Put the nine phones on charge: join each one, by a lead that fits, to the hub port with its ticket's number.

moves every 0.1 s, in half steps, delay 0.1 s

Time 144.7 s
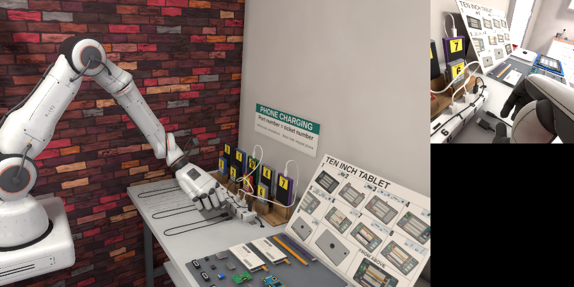C518 R505651527535591522559497419002t524549655i526583656m509562605r486557594l470556585e411518489

R501530503509514505500
hold
hold
hold
R499498497502500501500
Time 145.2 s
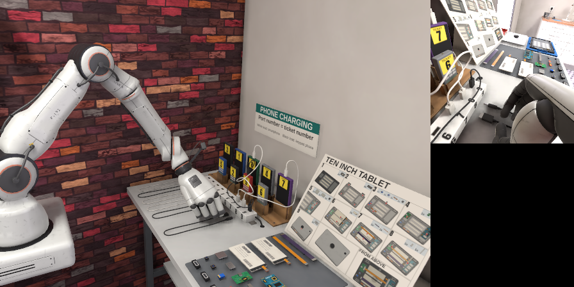C518 R505657529535590525548505413002t524549655i526583656m509562605r486557594l470556585e414522492

hold
R504506499500500500500
R516520501
R518526502
R508522501
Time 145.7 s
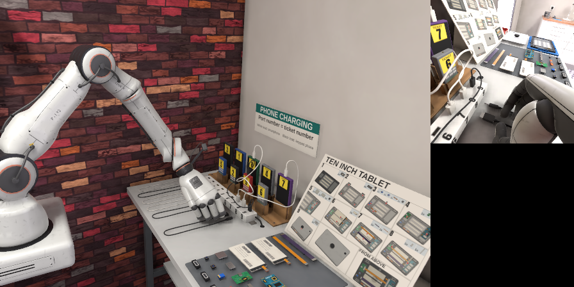C518 R507660529535590525548506413002t524549655i526583656m509562605r486557594l470556585e417525494

R500512500
hold
hold
Rt500505500i500498501
Rt500507500i500496501
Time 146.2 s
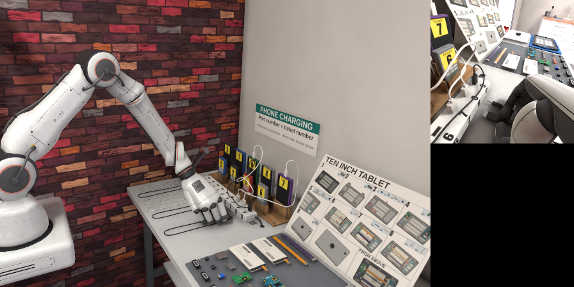C518 R508662529535590525548506413002t524550655i526583656m509562605r486557594l470556585e417526494

hold
Rt500504500i500495501
Rt500503500i501495500
Rt500503500i501495500
Rt500500499i500499500
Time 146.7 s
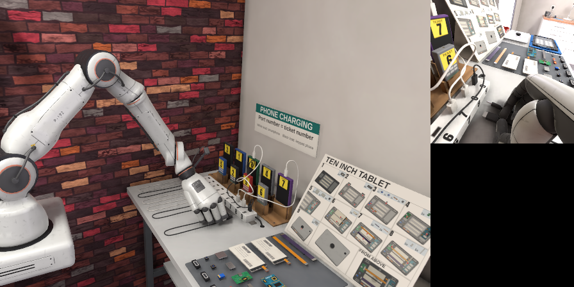C518 R508662529535590525548506413000t524557655i526578657m509562605r486557594l470556585e417526494

Rt500504498i500496498m500500499r500500498l500500498
Ri501495497m500500496r500500496l501500496
Rt501505497i501494497m500500495r500500496
Rt501506497m500500495r500500496l501501496
Ri501493497m500500496r500501496
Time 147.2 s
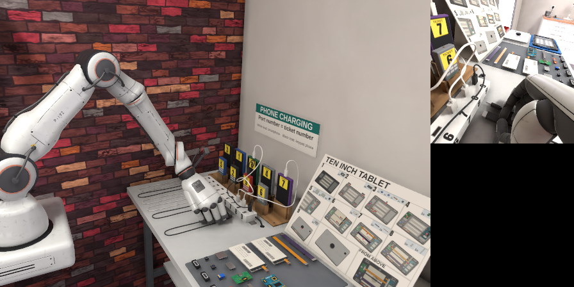C518 R508662529535590525548506413000t524557654i527577656m509562601r486557590l470556581e417526494

R497500497t501507497m500500496r500501496l500501497
R497492497
R497482497t501509496i501492496m500500497r499501497l500501497
R498466499m500501497r499501497
R500458500t501507497i501494497m500500496r500501497l500501497
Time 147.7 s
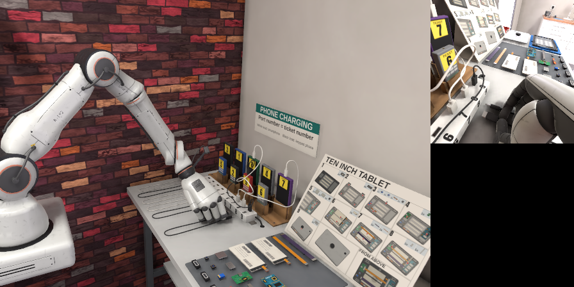C518 R508660529535590525548506413000t524557655i526576657m509563595r486558584l469558576e416524493

R501470498t501506497i501495497m500500496r500501497l500501497
Rm500501496r500501497
R499498497r500502498l500501498
Rr499502498
hold
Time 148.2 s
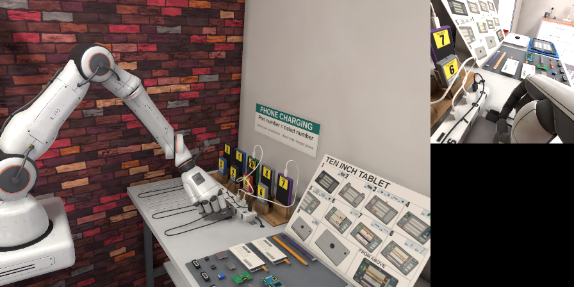C518 R508655529535590525548506413000t524557655i526577657m510564589r486560580l469559573e415522491

hold
hold
R499498496
hold
hold
hold
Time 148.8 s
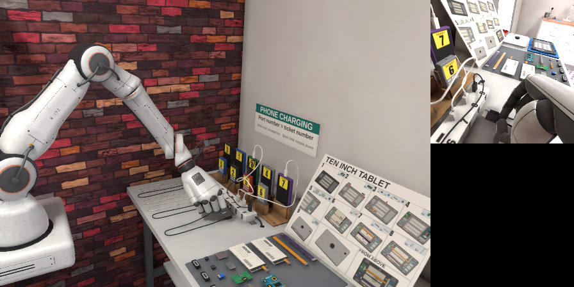C518 R508655529535590525548506413000t524557655i526577657m510564589r485561579l468559572e415522491

R470456484497490497500
R441414468492482493500
R429390460492478491500t501507496i501494496
R435396462494478492500t501508496i501492496
R444394467497480489500t502509495i502491495
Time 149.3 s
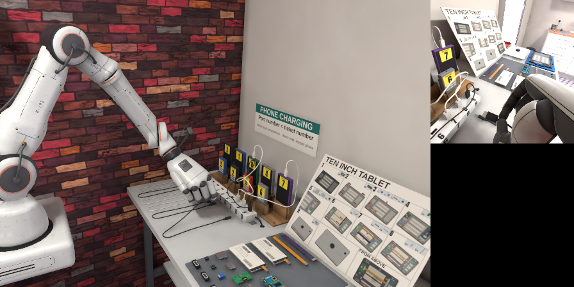C518 R496637523536590526560499420000t524557655i526577657m510564589r485561579l468559572e402510481

R451386471501482485500t502510495i502490495
R461382477504486482500t502512494i502489494
R470376482509488480500
R477378486509488478500t502512493
R482376490507486477500
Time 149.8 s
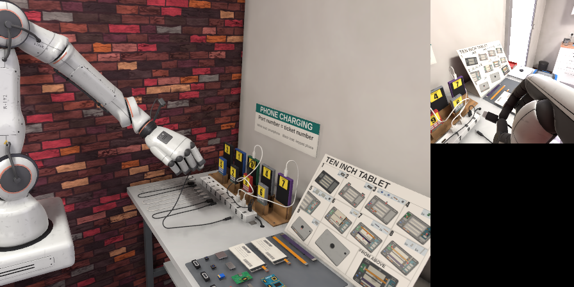C518 R486606517546582535570491429000t524557655i526576657m510564589r485561579l468559572e377498456

R487374494504484474500
R493374496497480470500
R496376499489476463500
R502378501481476460500
R505386504474476458500
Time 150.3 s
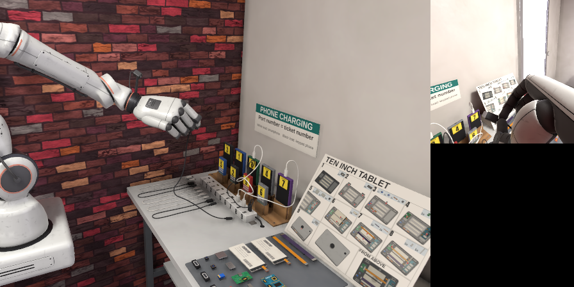C518 R484572516560568542576468444000t524557655i526576657m510564589r485561579l468559572e358500435

R506398506466476457500
R506414506461478458500
R506428506461482460500
R507444504458484461500
R505452504456486462500
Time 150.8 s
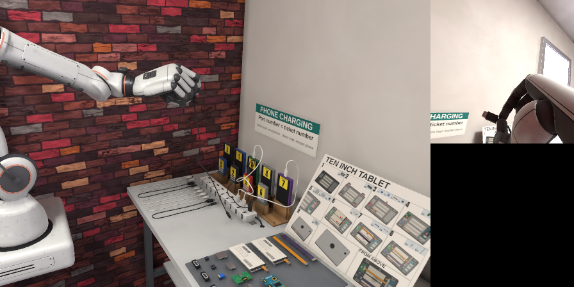C518 R486547517576556533564427477000t524557655i526576657m510564589r485561579l468559572e351502428

R503462505455486464500
R503468505455488464500
R503476503454488466500
R503480503454490468500
R501482503452492467500
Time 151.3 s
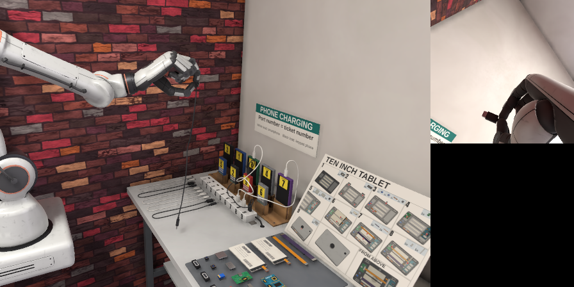C518 R487538517589542520538410520000t524557655i526576657m510564589r485561579l468559572e348503429

R501484503452492465500
R501486503452492465500
R503488503454492468500
R503488503453492470500
R501490503452492467500
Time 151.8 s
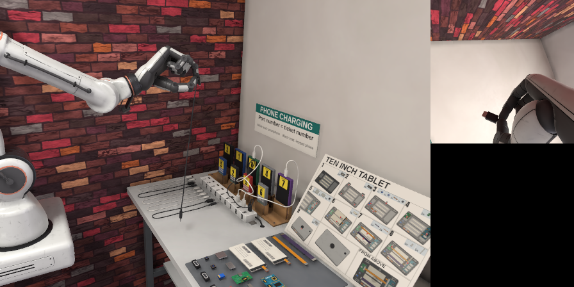C518 R488532518597519512508422562000t524557655i526576657m510564589r485561579l468559572e346503432

R501490503452492467500
R504496501453494470500
R506504502451494469500
R507520504450492473500
R512550508452490480500
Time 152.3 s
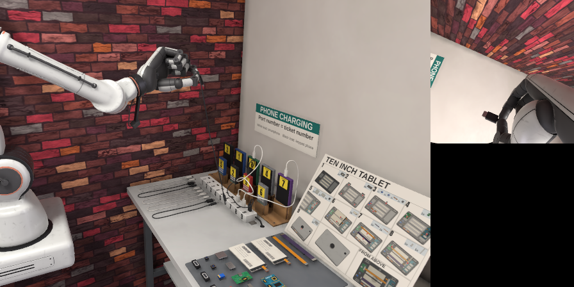C518 R489531519599494514485460590000t524557655i526576657m510564589r485561579l468559572e345502436

R520578511453490489500
R532600517460490500500
R543604523468490506500
R559600532477492512500
R570590538484492511500
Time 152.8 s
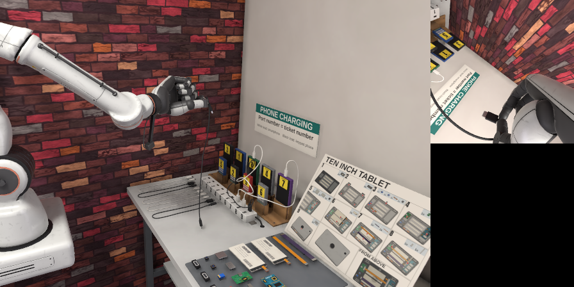C518 R499557526597498525475498597000t524557655i526576657m510564589r485561579l468559572e365498447

R572590543486492512500
R566594543487494513500
R550600540491494514500
R533608534492494516500
R517612531492494516500
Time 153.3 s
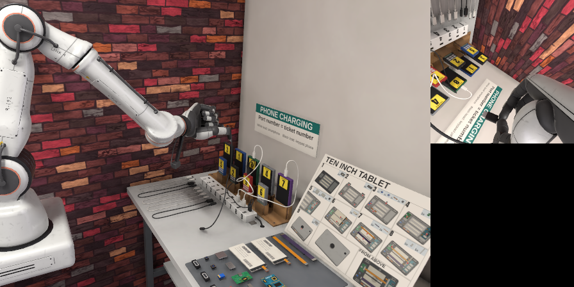C518 R514582537595511530469505595000t524557655i526576657m510564589r485561579l468559572e389500457

R509614530492494518500
R503616530494494519500
R501614530494496517500
R495614534493494515500
R494610538493494515500
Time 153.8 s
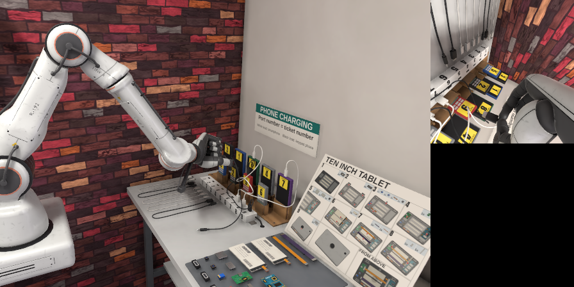C518 R517618547590529533463507593000t524557655i526576657m510564589r485561579l468559572e414512469

R507598538496494511500
R520580534498496508500
R529562526
R531540521
R520518511502500501500
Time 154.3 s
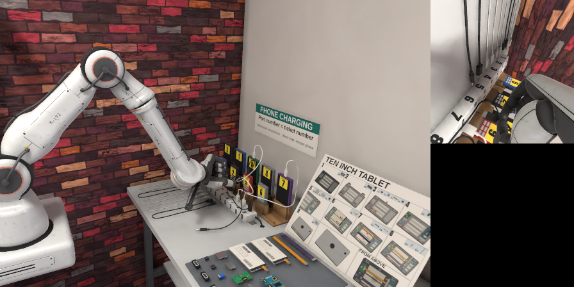C518 R522639555587535535460507592000t524557655i526576657m510564589r485561579l468559572e428525478

hold
R499496497
Rt502509495i502492495
Rt501506497i501495497m500500499r500501499
hold
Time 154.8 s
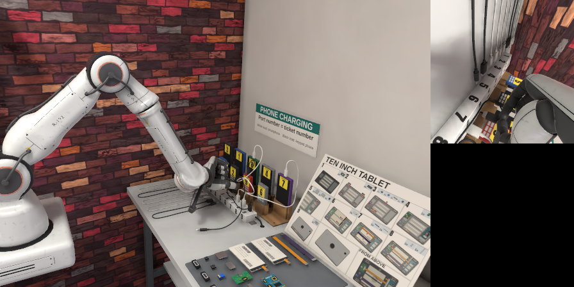C518 R523640556587535535460507592000t524557655i526576657m510564589r485561579l468559572e429526478

R499498497502494501500
R497502495504484506500
R498508493508480509500i501494497m500500501
R499508496506482506500t501508496i501493496
R499508496503488503500t502509495i502492495
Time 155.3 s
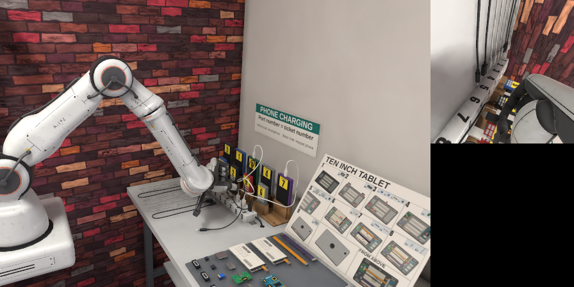C518 R522642556580537547449501586000t524557655i526576657m510564589r485561579l468559572e434530475

R499504497t501508496i501492496
R499504497t501507497i501493497
R498504499t501506497i501494497
R498502499
Rt501507496i501493496
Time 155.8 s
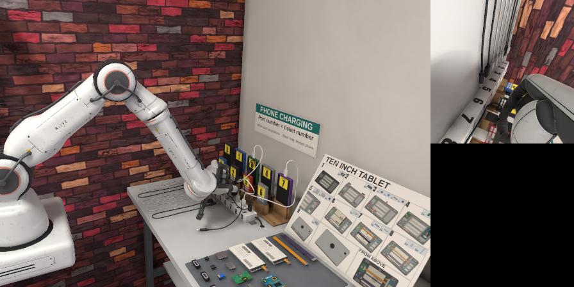C518 R522643556579537549447501585000t524557655i526576657m510564589r485561579l468559572e435531475

Rt502509496i502492496
Rt502510495i502491495
Rt502511494i502490494
R498502499502502501500t502513493i502488493
R496502499502508501500
R496502499500512500500
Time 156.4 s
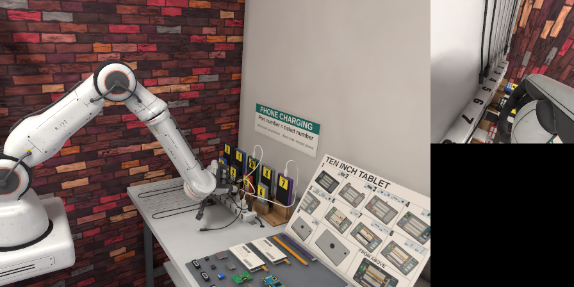C518 R522643556580537547450500586000t524557655i526577657m510564589r485561579l468559572e434531475

R496502501500514500500
R496504499500512500500
hold
R497502497
hold
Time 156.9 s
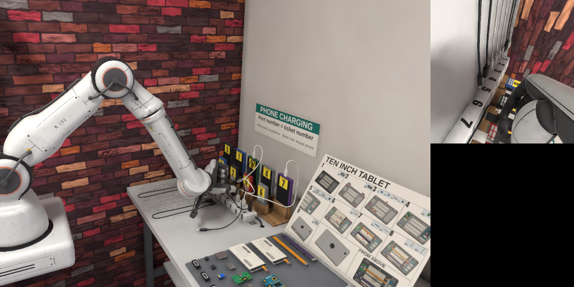C518 R522643556584537541456500590000t524557655i526577657m510564589r485561579l468559572e433529477

hold
R497504497t503516491i503485491r500500501l501500501
Rt505524485i505477485m500500501
R496506494t506529481i506472480
Rt505530480
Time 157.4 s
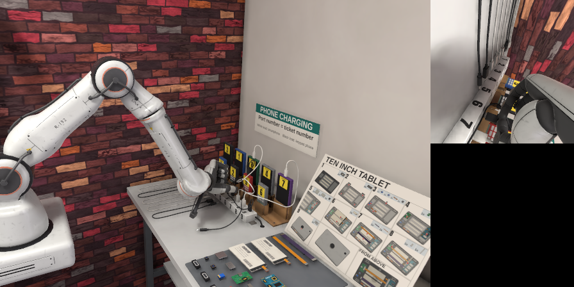C518 R522643556584537541456500590000t524557655i527577657m510564590r486561580l469559573e433529477

R496506494i506472479m500500499r500500499
R497508497
R495512496
R495516496
R496520494
